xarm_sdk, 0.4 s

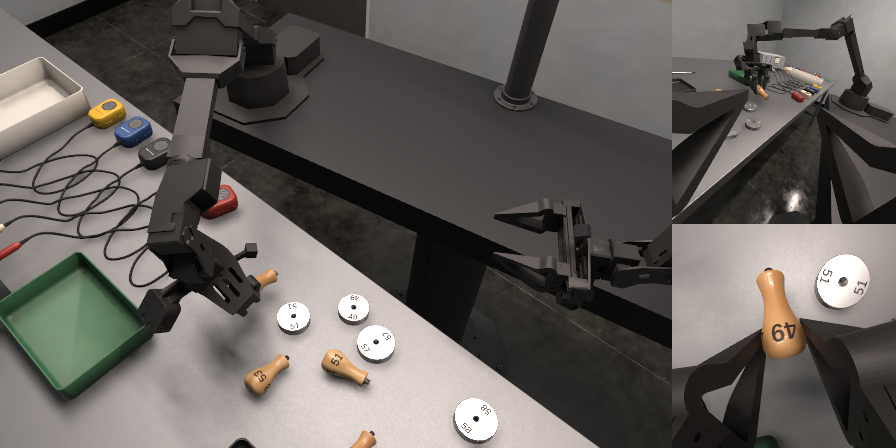R 474 -175 44, -36 12 -93, 29 96 1, 32. L 285 131 175, 35 -94 0, -94 -35 1, 66. Camera 796 194 756, -54 -35 -76, -53 85 -1
right.set_servo_cartesian([473.9, -175.3, 44.5, 179.1, -22.3, 163.5])
right.set_gripper_position(407)
left.set_servo_cartesian([285.2, 130.7, 175.0, 74.7, -89.6, 35.7])
left.set_gripper_position(850)

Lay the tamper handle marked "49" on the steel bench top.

right.set_servo_cartesian([471.4, -176.0, 21.6, 179.2, -26.7, 163.0])
right.set_gripper_position(278)
left.set_servo_cartesian([285.2, 130.7, 175.0, 91.2, -89.7, 19.2])
